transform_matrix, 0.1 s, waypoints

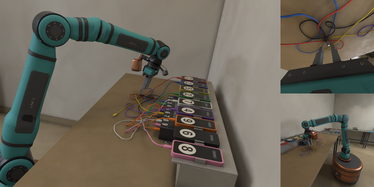R 629 395 76, -22 13 -97, -51 -86 0, 25. Camera 495 -807 513, 8 92 -37, 99 -5 10
matrix: 0.834 -0.505 -0.223 0.629 -0.488 -0.863 0.132 0.395 -0.259 -0.001 -0.966 0.076; gripper: 0.025

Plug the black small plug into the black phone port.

matrix: 0.861 -0.452 -0.233 0.630 -0.437 -0.892 0.116 0.395 -0.260 0.002 -0.966 0.068
